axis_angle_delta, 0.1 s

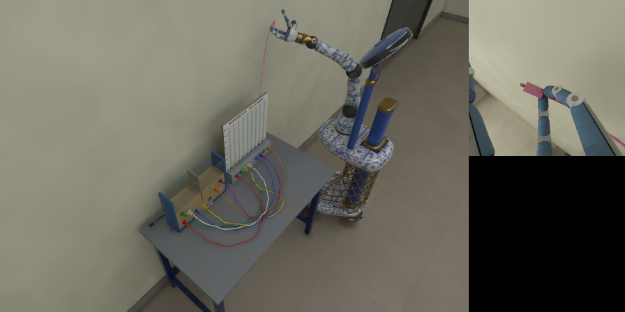R 520 341 859, 77 55 33, 25 20 -95, 72, tips 0 -113 126, 8 -1 147, -11 -1 146. Base. Camera -582 1884 1768, 47 -50 -72, -75 -66 -3

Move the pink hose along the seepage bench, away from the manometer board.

position: -0.7 0.1 2.3; rotation: 0.70 -0.66 0.27 3.7; gripper: 5.8; index: -1.2 -0.4 -0.6; middle: 1.1 0.0 -0.4
base: 0.0 0.0 0.0
